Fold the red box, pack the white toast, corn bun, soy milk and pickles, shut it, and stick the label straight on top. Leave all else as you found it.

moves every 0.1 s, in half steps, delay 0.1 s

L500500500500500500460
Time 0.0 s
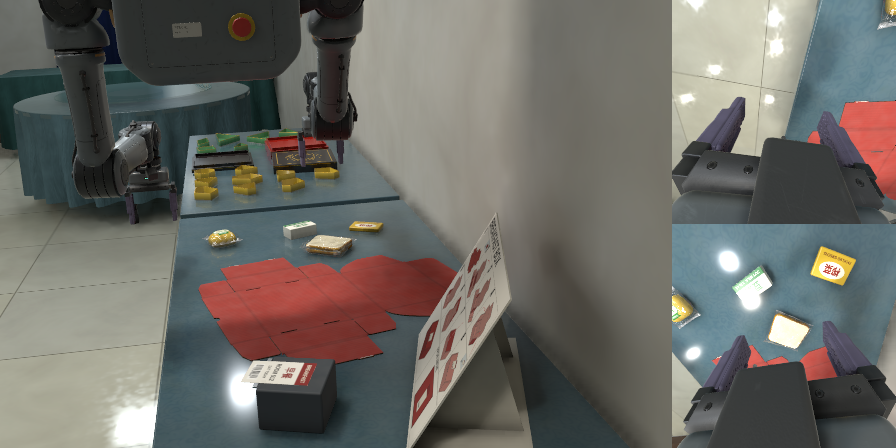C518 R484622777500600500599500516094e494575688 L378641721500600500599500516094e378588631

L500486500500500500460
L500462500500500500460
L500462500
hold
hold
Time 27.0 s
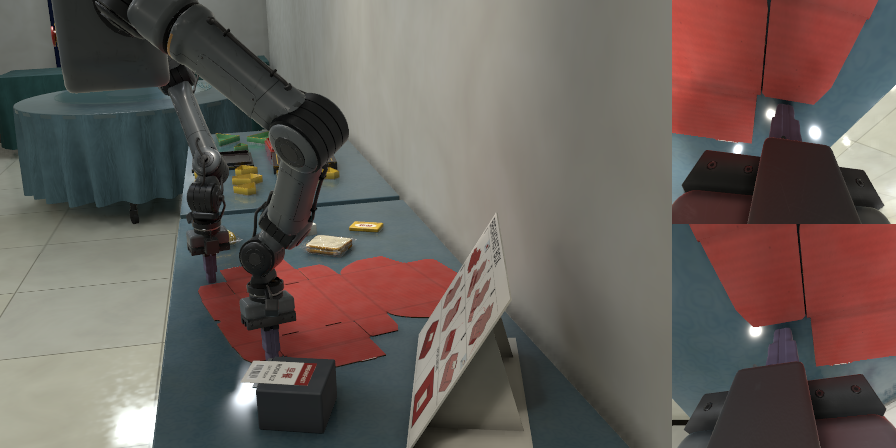C518 R461675586502600494592500538000e487555539 L415675698497600506408500462000e396552747

R496502509 L505502489
R496502509 L504502488
R497500508 L504502491
R497500508 L504502491
R497498508 L504500491
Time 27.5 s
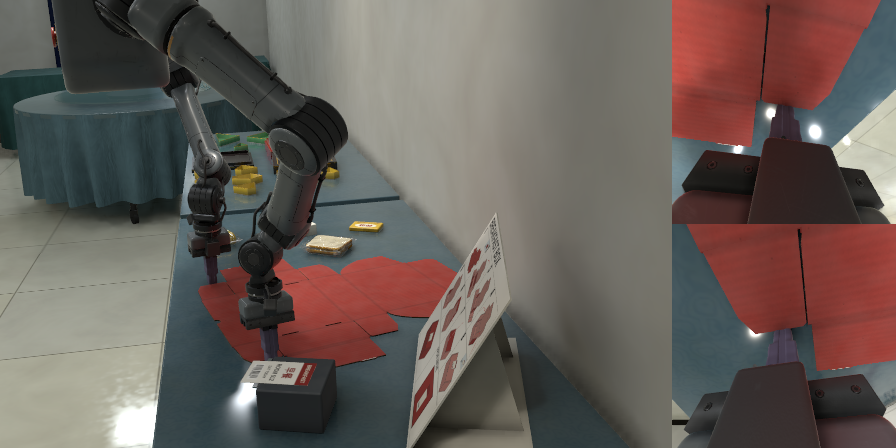C518 R461675587503600493592500538000e487556540 L415675697497600507408500462000e397553746

R497494508 L504494491
R496486509 L505488489
R496480509e507490500 L505482489
R495480511e509488501 L505480489
R495488511 L505486489
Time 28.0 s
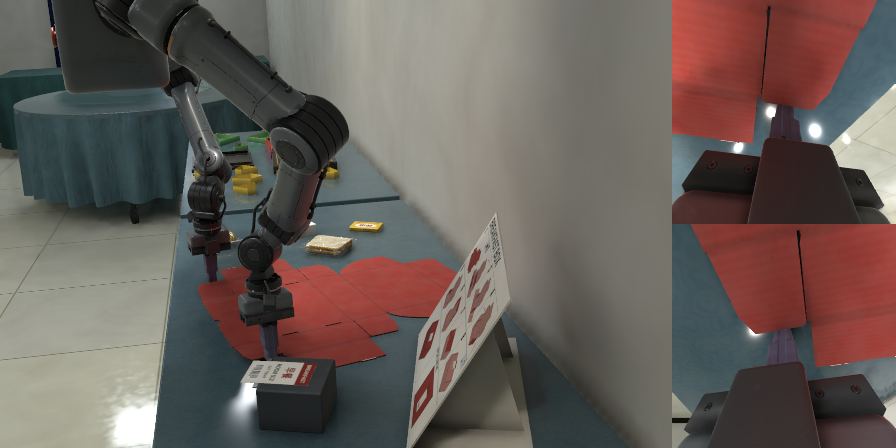C518 R460672588503600492592500538000e488555540 L415673696496600507408500462000e396552747

R496494509
hold
hold
R496492509 L505492489
R494486513 L506486487
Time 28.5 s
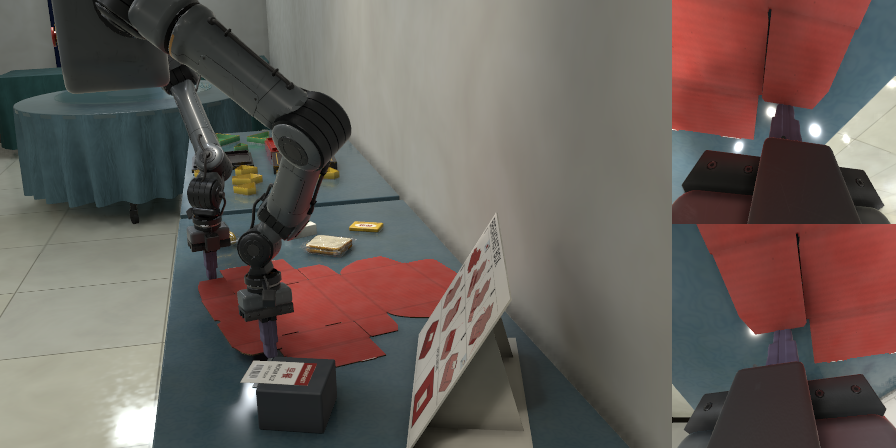C518 R460671588503600492592500538000e488554540 L415671696496600507408500462000e396551747

R494484513 L506484487
R499484509 L503482492
R496476512 L505476489
R493468517 L509468484
R489464524502500501500 L510464478498500499500
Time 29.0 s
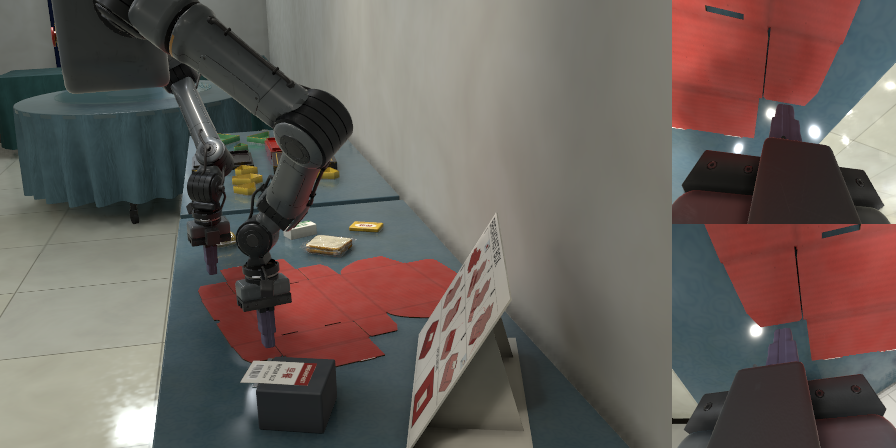C518 R459665591502600494592500538000e489553540 L417665692497600506408500462000e396550748

R487464533 L512464469
R483470539504500501500 L516470460497500498500
R483478546504500501500 L520478453497500498500
R478490550503500502500e500512542 L521492449496500499500
R477504555503500502500e496516548 L523504445496500499500e535528471
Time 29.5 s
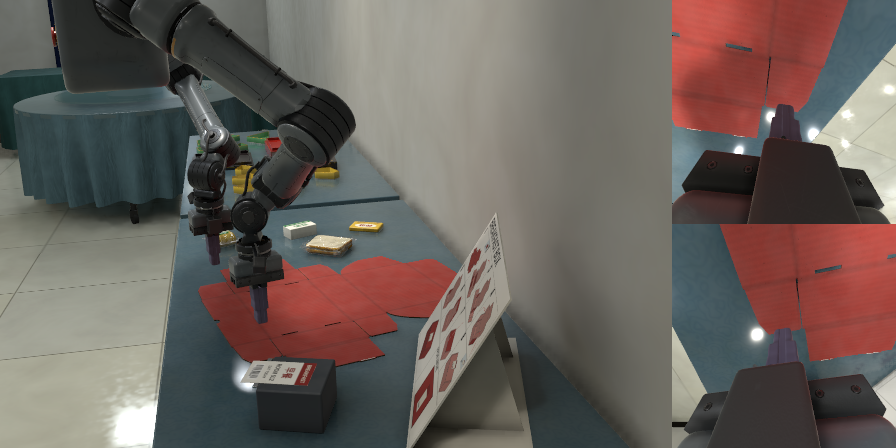C518 R455657602502600497592500538000e490555547 L421657682499600503408500462000e401553745

R474518559503500502500e489524551 L525518439496500499500e538534463
R472530561503500502500e482530554 L526532438497500498500e535538456
R476542556e476530552 L523542443
R481548548e475528546 L520546453
R487546533e479522534 L513546467
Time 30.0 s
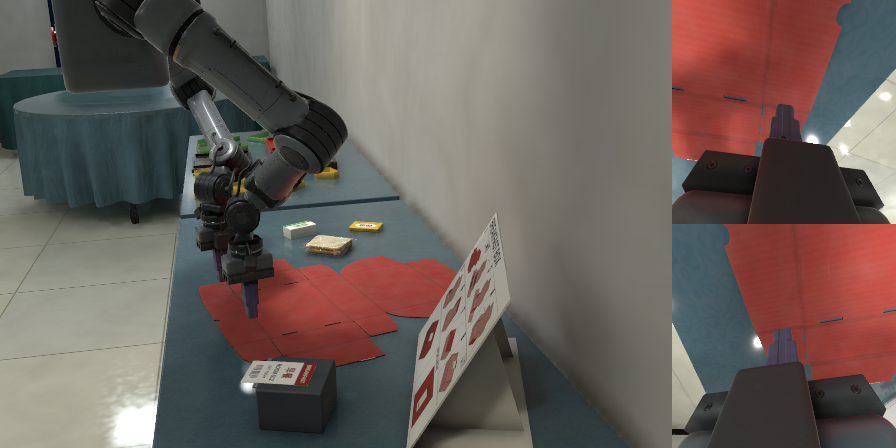C518 R448664616500600499592500538000e486561559 L427664667500600501408500461000e409562735

R492540519e484516520 L508540481
R496528509e490510510 L504528491
R498514503e495504504 L502514497
R499498502 L501498498
R498482503 L501482498
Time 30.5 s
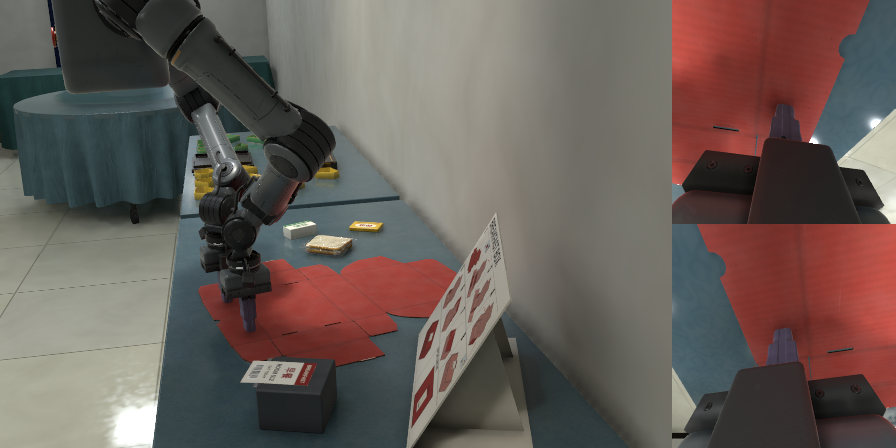C518 R446673622500600499592500538000e482565566 L429673662500600501408500462000e412566729

R498458506 L503460495
R499440509 L506440492
R499430509 L505428493
R505430506e522478503 L508430498
R540454516500500500500e527472504 L539454517
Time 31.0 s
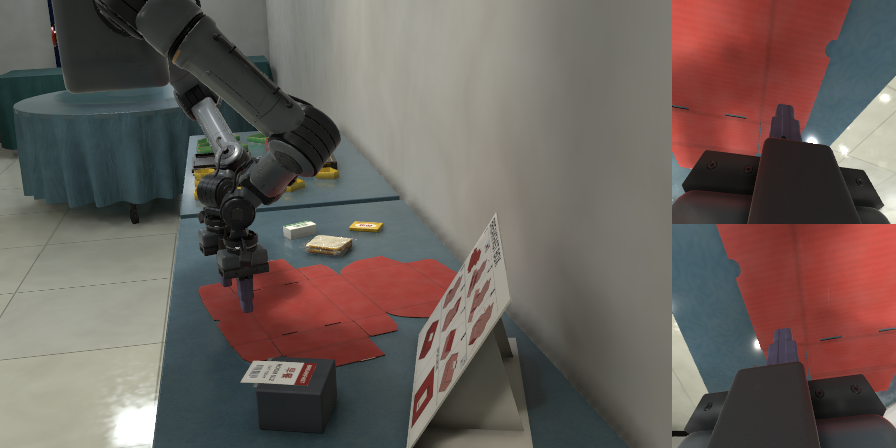C518 R446659623500600500592500538000e486561565 L430659661500600500408500462000e412564731

R581480524e527470504 L573480538
R600492520e527468497 L586492559
R601496509e526468487 L574498568
R597502487e524470473 L556504577
R594506470e520472460 L545506587
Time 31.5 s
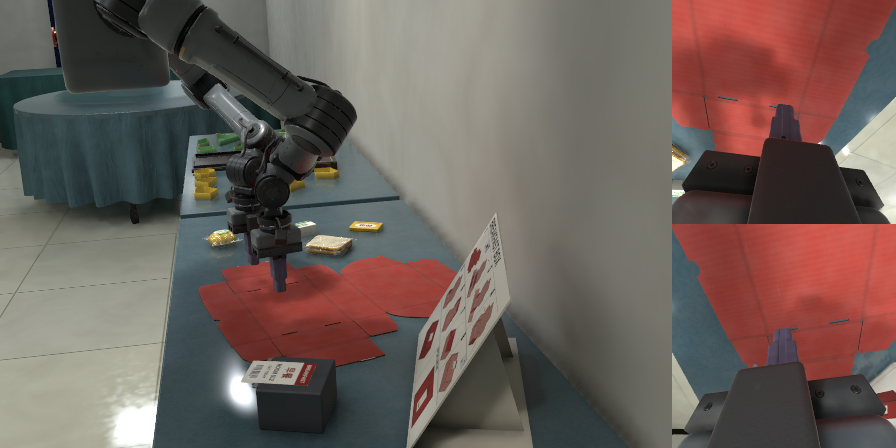C518 R469654627500600500592500538000e493553562 L449654674500600500408500462000e416557737

R594508463e517474458 L540506593
R594508463e516474463 L539508595
R594508463 L539506595
R595506461 L537506594
R594506463 L539508595
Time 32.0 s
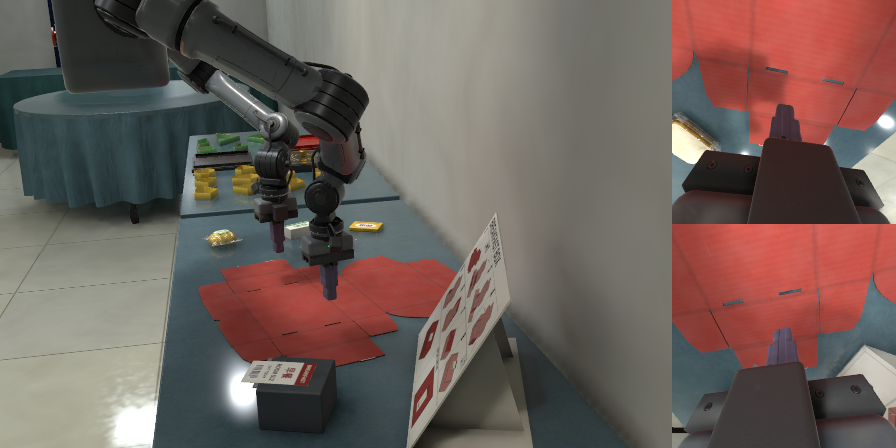C518 R495656616500600500592500538000e496546553 L460656700500600500408500462000e412549745

R594508463 L540508593
R594508463 L538506592e512480508
R585506464 L536506585
R554502479 L521504554
L506502516
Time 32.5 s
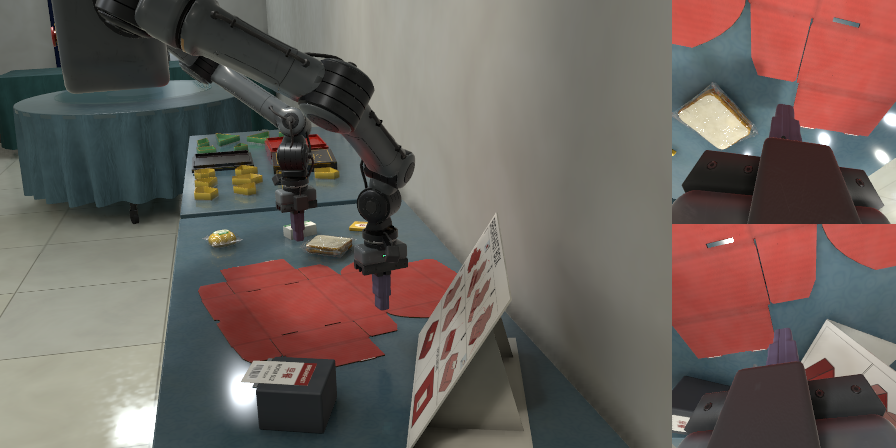C518 R518658607500600500592500538000e498543552 L470658723500600500408500462000e414545746

R498502499 L497500501500500500500
L498500499
R501504503500500500529 L503504499500502500529
R498528513494494498500 L508528491505506503500
R495554521488490499500 L513554485509510508500
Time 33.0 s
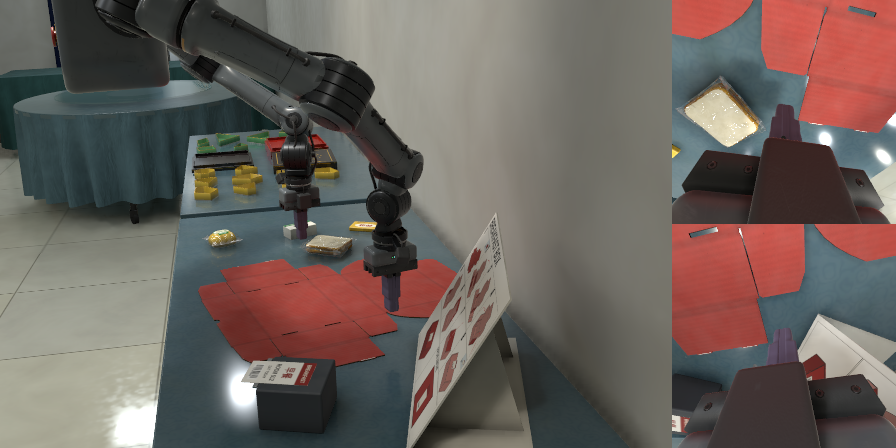C518 R520659606500600499592500539000e498545555 L471659725500600501407500463000e417546745

R496564517491490499500 L511564488508510506500
R501560506494494498500 L505560496506506502500
R500546500497498498500 L497546498
R498528503 L499528497
R499514504 L502514497
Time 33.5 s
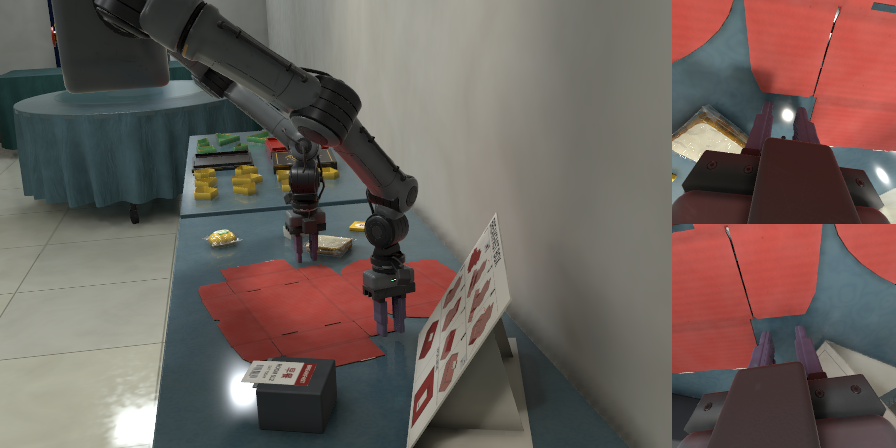C518 R519674609501600493590502544029e492553569 L472674723496600506405498468029e423554735

R497506508 L505506493
R497502508 L505502493
R497500508 L505502489
R497500508 L506502487
R498500506501500498500 L506500485499502497500
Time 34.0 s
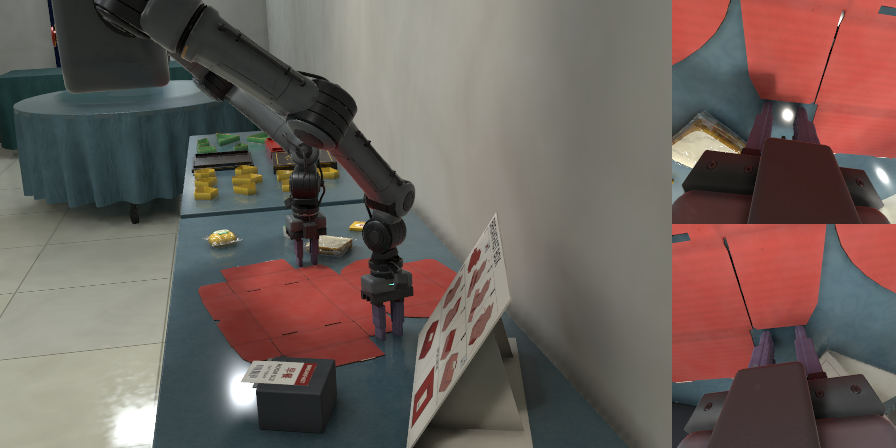C518 R519675612501600493590502544029e491554571 L473675722496600507405499468029e424555734

R499496504506500487500e510492471 L504498488504502488500
R498492506513500475500 L504494491508500474500
R494490508518500471500 L502490489508500467500
R492492509517504473500 L500490490507496468500
R492494509511514484500 L500494490502484480500
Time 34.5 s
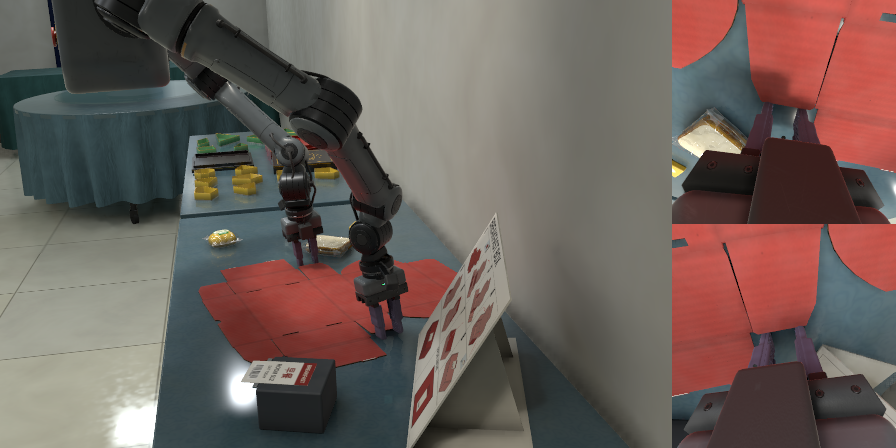C518 R519674611520598500589482543029e493552558 L474674721514598514407518468029e414554740

R493494507509522494500 L500496490497478491500
R494490508509516501500 L504490491495486494500
R493488510508506503500 L505486489
R495490511 L505490489
L504496491496500499500
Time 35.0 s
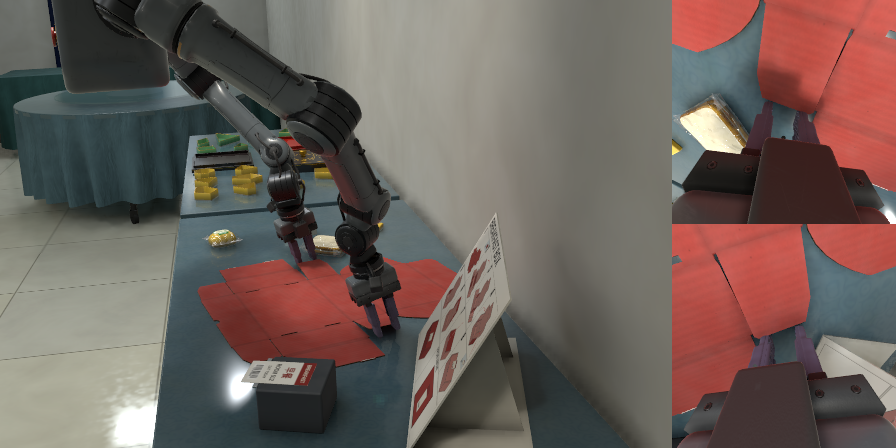C518 R518672611525597503592476531029e493552554 L473672720520597516413525457029e411554742

hold
hold
R494484515505496506500 L506482487493502500500e504488508
R494470520506494512500 L508468481488504504500
R493464524504494515500 L513464477487506508500
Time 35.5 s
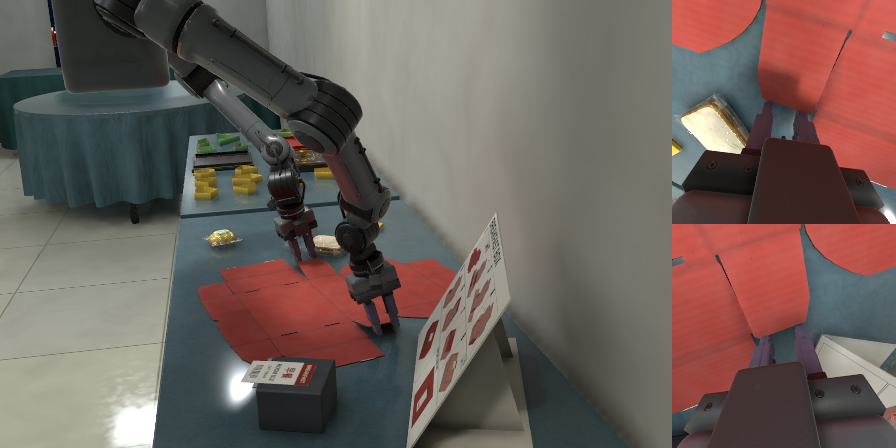C518 R518669612522597505592478532029e494550553 L473669720519597512412522458029e411551743

R491464528499496516500 L514464473488506514500
R486464534495496518500 L516464467490504515500
R484464540495496518486e513482545 L519466462490504515486
R481470548495496518500 L522470454491504516500
R480478550496496517471 L522476450493502517471
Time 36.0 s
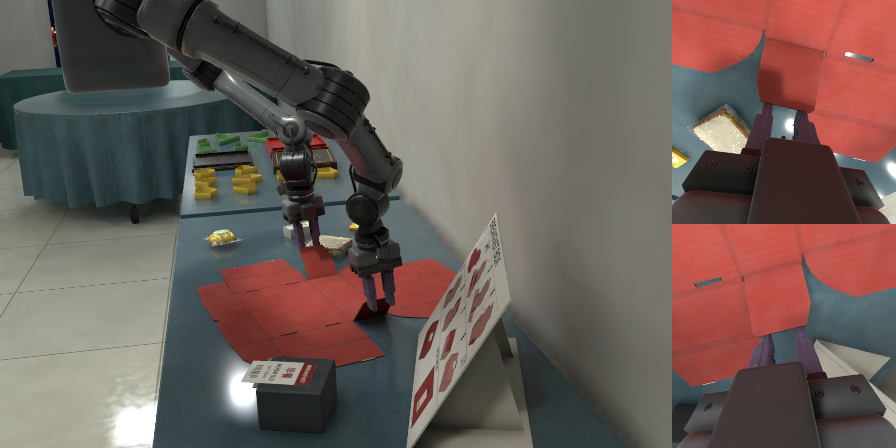C518 R515659620506600502593493537029e497546562 L477660712506600503408507461029e420549741

R474490552498498511500 L519490445495502511500
R471504553 L518504439
R466520559 L517518436
R470530562 L523530435
R476540556 L524542441
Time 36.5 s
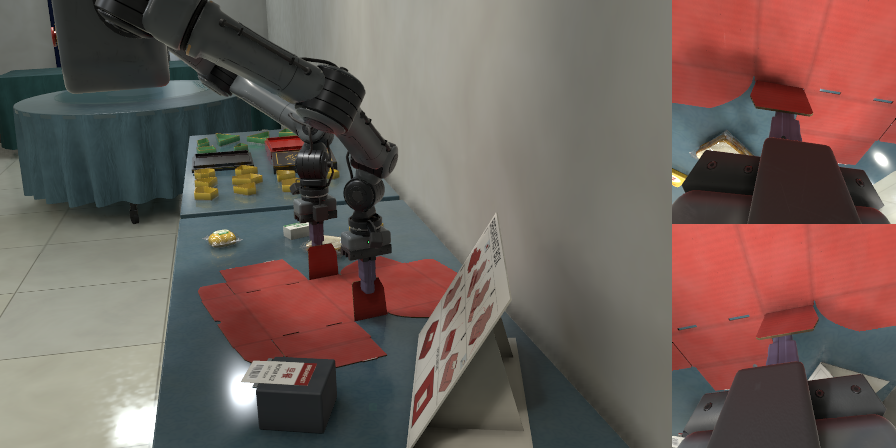C518 R507660635500600500592500538000e493550578 L482660696500600500407500462000e430554730

R480546547 L520548453
R486546531 L513546467
R491540520 L506538480
R498530511 L504528491
R499516504 L502516497
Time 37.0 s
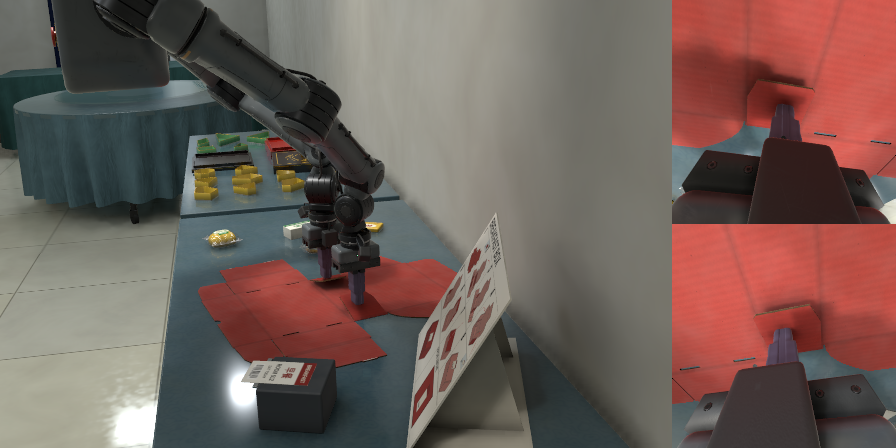C518 R503672645500600500592500538000e483556592 L486672686500600500407500462000e435560718

R501498503 L501500498
R501484503 L502486497e503490509
R499460504 L503460495
R497440508 L506438492
R497428508e539464476 L505428493
